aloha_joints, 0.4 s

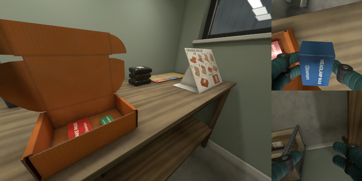R joints 64 117 -62 130 88 -72 13, 323 -473 972, 11 -23 -97, 92 39 1, 49, tips 0 -33 145, 12 33 147, -12 32 147. L joints 77 82 -49 134 102 -100 -2, 321 259 1008, -4 8 -100, -27 96 9, 39, tips 0 28 145, 12 -29 146, -12 -28 146. Torso joints 469. Base. Head -2 23. Camera 200 -4 1056, 92 -4 -38, -4 -100 0
[1.349, 1.426, -0.852, 2.343, 1.786, -1.745, -0.037, 0.31, 0.000, 0.028, 0.145, 0.012, -0.029, 0.146, -0.012, -0.028, 0.146, 1.116, 2.047, -1.084, 2.268, 1.539, -1.261, 0.232, 0.39, 0.000, -0.033, 0.145, 0.012, 0.033, 0.147, -0.012, 0.032, 0.147, 0.469, 0.000, 0.000, 0.000, -0.041, 0.393]

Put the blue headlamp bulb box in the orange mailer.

[1.492, 1.114, -1.063, 2.348, 1.484, -1.770, 0.437, 0.20, 0.000, 0.002, 0.135, 0.012, -0.008, 0.140, -0.012, -0.008, 0.140, 1.115, 2.049, -1.085, 2.267, 1.541, -1.258, 0.229, 0.39, 0.000, -0.034, 0.146, 0.012, 0.033, 0.147, -0.012, 0.033, 0.147, 0.469, 0.000, 0.000, 0.000, -0.041, 0.393]
